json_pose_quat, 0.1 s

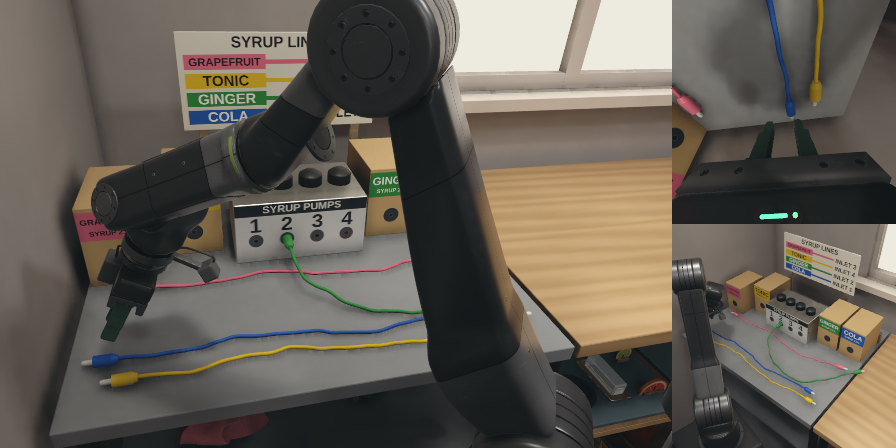R 292 522 68, -7 46 -88, -99 -15 0, 28. Camera -271 242 575, 86 -5 -51, -3 -100 5
{"arm": {"position": [0.292, 0.522, 0.068], "rotation": [0.158, -0.737, 0.632, 0.182], "gripper": 0.028}}

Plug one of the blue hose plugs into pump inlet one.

{"arm": {"position": [0.279, 0.535, 0.058], "rotation": [0.151, -0.761, 0.601, 0.190]}}
